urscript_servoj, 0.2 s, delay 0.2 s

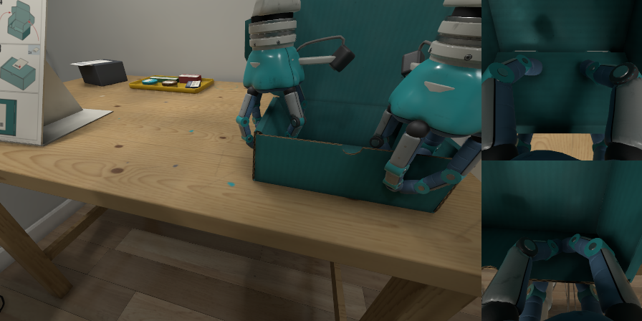R joints 75 47 -73 120 -102 87 46, 381 -138 43, 6 1 -100, -75 -66 -5, 1, tips 0 -6 121, 7 0 121, 0 8 123, -7 0 122. L joints 93 26 -88 80 -82 70 -71, 479 9 43, -1 -11 -99, -79 -61 8, 60, tips 0 34 123, 36 0 123, 0 -40 123, -40 0 123. Torso joints 363. Base. Head 9 33. Camera 164 14 193, 83 13 -55, 16 -99 0
servoj([1.3066, 0.8284, -1.2658, 2.0966, -1.7865, 1.5167, 0.8017]) # right
rq_move(254) # right
set_thumb([0.000, -0.006, 0.121]) # right
set_index([0.007, 0.000, 0.121]) # right
set_middle([0.000, 0.008, 0.123]) # right
set_ring([-0.007, 0.000, 0.122]) # right
servoj([1.6237, 0.4503, -1.5304, 1.3932, -1.4371, 1.2276, -1.2410]) # left
rq_move(133) # left
set_thumb([0.000, 0.034, 0.123]) # left
set_index([0.036, 0.000, 0.123]) # left
set_middle([0.000, -0.040, 0.123]) # left
set_ring([-0.040, 0.000, 0.123]) # left
set_torso([0.363])
set_base([0.000, 0.000, 0.0000])
set_head([0.1602, 0.5798])

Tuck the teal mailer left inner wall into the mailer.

servoj([1.2946, 0.8210, -1.2822, 2.0845, -1.8090, 1.5060, 0.7875]) # right
rq_move(255) # right
set_thumb([0.000, 0.017, 0.102]) # right
set_index([-0.026, 0.000, 0.090]) # right
set_middle([0.002, -0.029, 0.086]) # right
set_ring([0.028, 0.000, 0.088]) # right
servoj([1.6527, 0.3701, -1.5858, 1.3220, -1.4633, 1.2978, -1.2210]) # left
rq_move(173) # left
set_thumb([0.000, 0.026, 0.121]) # left
set_index([0.027, 0.000, 0.121]) # left
set_middle([0.000, -0.028, 0.121]) # left
set_ring([-0.028, 0.000, 0.122]) # left
set_base([0.000, 0.000, 0.0001])
